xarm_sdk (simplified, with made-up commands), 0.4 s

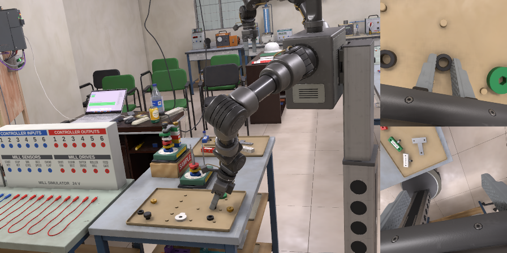R 469 -425 488, 0 0 -100, 0 -100 0, 110. L 365 421 21, 43 7 -90, 16 -99 0, 23. Base. Camera -280 1692 746, 47 -84 -27, -88 -45 -12
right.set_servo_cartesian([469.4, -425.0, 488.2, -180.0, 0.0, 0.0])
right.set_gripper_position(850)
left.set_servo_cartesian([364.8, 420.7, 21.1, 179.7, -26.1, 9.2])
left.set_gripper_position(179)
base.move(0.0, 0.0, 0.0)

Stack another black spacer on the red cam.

right.set_servo_cartesian([469.3, -425.4, 488.1, -180.0, 0.0, 0.0])
left.set_servo_cartesian([370.0, 414.4, 43.7, 179.8, -26.1, 9.1])
left.set_gripper_position(72)
